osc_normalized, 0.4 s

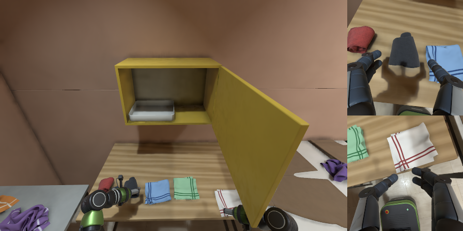R 526 -256 868, 53 3 -85, -10 -99 -9, 29, tips 0 -24 145, 12 22 146, -12 22 146. L 618 274 864, 70 8 -71, 12 -99 0, 99, tips 0 59 146, 12 -57 147, -12 -58 147. Base. Head 3 29. Camera 124 4 1592, 88 4 -48, 5 -100 0

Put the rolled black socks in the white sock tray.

[0.000, 0.000, 0.000, 0.000, 0.000, 0.000, 0.54, 0.000, 0.000, 0.000, 0.000, 0.000, 0.000, 0.000, 0.000, 0.000, -0.207, 0.084, 0.001, -0.002, -0.002, 0.034, -0.58, 0.000, 0.000, 0.000, 0.000, 0.000, 0.000, 0.000, 0.000, 0.000, 0.168, -0.008, -0.035, 0.000, 0.000]
